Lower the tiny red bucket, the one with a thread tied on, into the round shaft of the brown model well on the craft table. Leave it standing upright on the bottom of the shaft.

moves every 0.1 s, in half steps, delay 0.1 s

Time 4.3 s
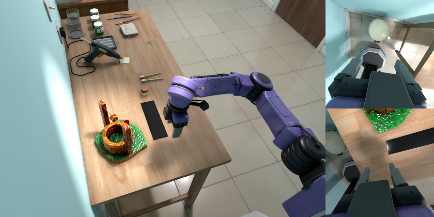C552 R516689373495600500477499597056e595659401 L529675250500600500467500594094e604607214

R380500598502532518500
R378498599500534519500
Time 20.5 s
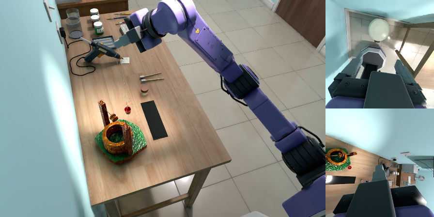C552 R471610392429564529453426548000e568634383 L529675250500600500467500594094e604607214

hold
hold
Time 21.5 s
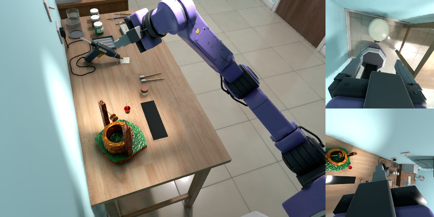C552 R471610392429564529453426548000e568634383 L529675250500600500467500594094e604607214

hold
hold
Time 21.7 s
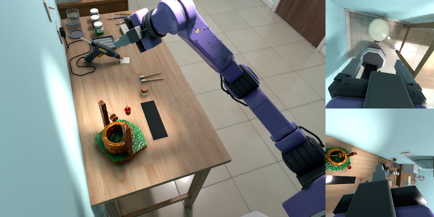C552 R471610392429564529453426548000e568634383 L529675250500600500467500594094e604607214

hold
hold
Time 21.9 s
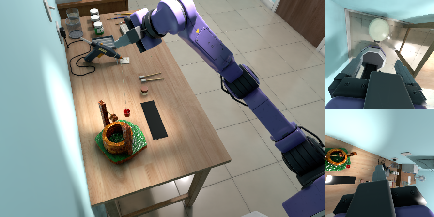C552 R471610392429564529453426548000e568634383 L529675250500600500467500594094e604607214

hold
hold
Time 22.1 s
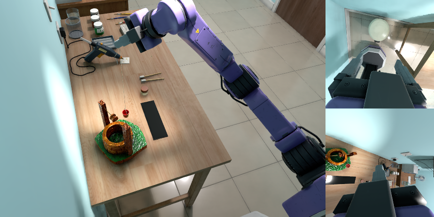C552 R471610392429564529453426548000e568634383 L529675250500600500467500594094e604607214

hold
hold
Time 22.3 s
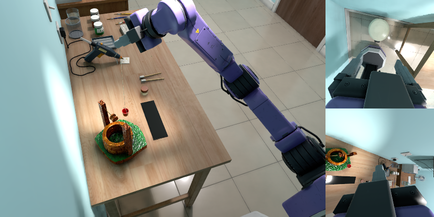C552 R471610392429564529453426548000e568634383 L529675250500600500467500594094e604607214

hold
hold
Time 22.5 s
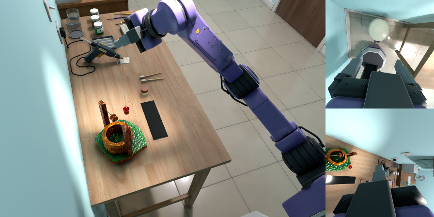C552 R471610392429564529453426548000e568634383 L529675250500600500467500594094e604607214

hold
hold
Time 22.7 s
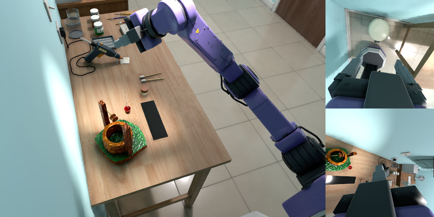C552 R471610392429564529453426548000e568634383 L529675250500600500467500594094e604607214

hold
hold
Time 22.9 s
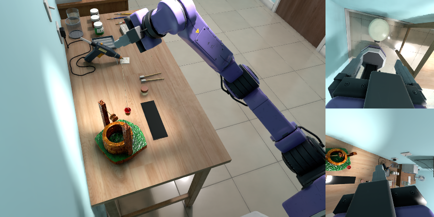C552 R471610392429564529453426548000e568634383 L529675250500600500467500594094e604607214

hold
hold
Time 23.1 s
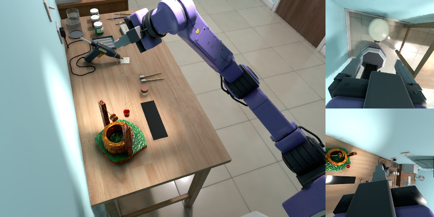C552 R471610392429564529453426548000e568634383 L529675250500600500467500594094e604607214

hold
hold
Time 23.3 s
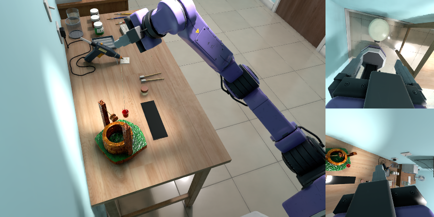C552 R471610392429564529453426548000e568634383 L529675250500600500467500594094e604607214

hold
hold
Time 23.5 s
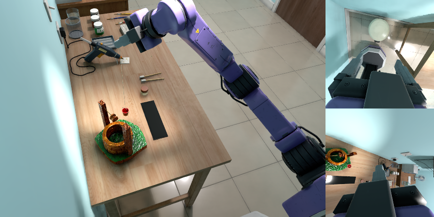C552 R471610392429564529453426548000e568634383 L529675250500600500467500594094e604607214

hold
hold
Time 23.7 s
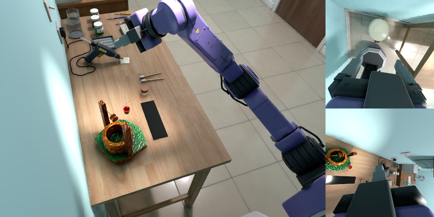C552 R471610392429564529453426548000e568634383 L529675250500600500467500594094e604607214

hold
hold
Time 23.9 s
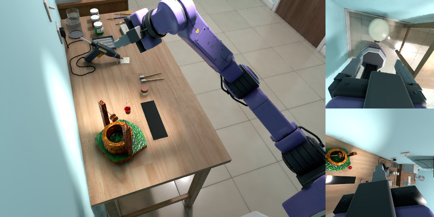C552 R471610392429564529453426548000e568634383 L529675250500600500467500594094e604607214

hold
hold
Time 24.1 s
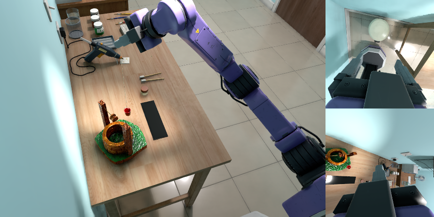C552 R471610392429564529453426548000e568634383 L529675250500600500467500594094e604607214

hold
hold
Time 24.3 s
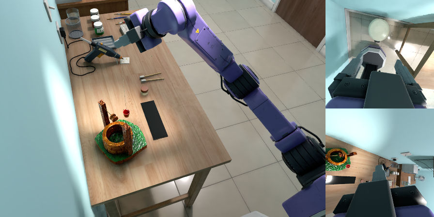C552 R471610392429564529453426548000e568634383 L529675250500600500467500594094e604607214

hold
hold
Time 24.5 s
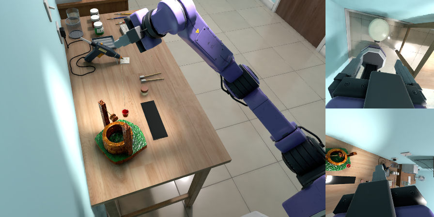C552 R471610392429564529453426548000e568634383 L529675250500600500467500594094e604607214

hold
hold
